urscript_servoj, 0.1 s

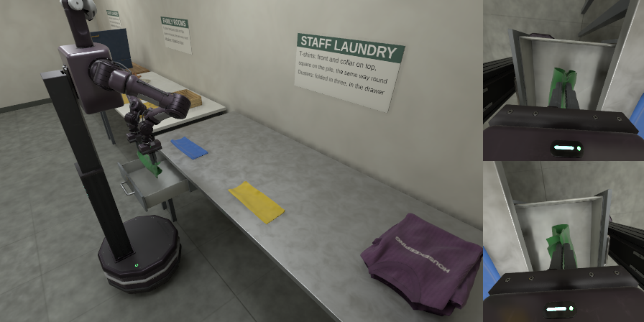R joints 58 33 -118 119 -63 -45 81, 195 -121 876, -1 -4 -100, -100 -1 1, 3. L joints 50 36 -112 115 -58 -48 72, 194 110 857, 0 0 -100, 100 0 0, 7. Torso joints 900. Base. Camera -159 -1478 1693, 49 69 -54, 80 -59 -4
servoj([1.0168, 0.5820, -2.0557, 2.0710, -1.0982, -0.7774, 1.4223]) # right
rq_move(247) # right
servoj([0.8767, 0.6272, -1.9579, 2.0121, -1.0163, -0.8415, 1.2584]) # left
rq_move(238) # left
set_torso([0.900])
set_base([0.000, 0.000, 0.0000])

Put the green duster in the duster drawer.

servoj([0.9889, 0.5597, -2.0720, 2.0172, -1.0641, -0.7950, 1.3872]) # right
rq_move(244) # right
servoj([0.8509, 0.6035, -1.9901, 1.9338, -0.9154, -0.8353, 1.1820]) # left
rq_move(245) # left
set_base([0.000, 0.000, 0.0002])
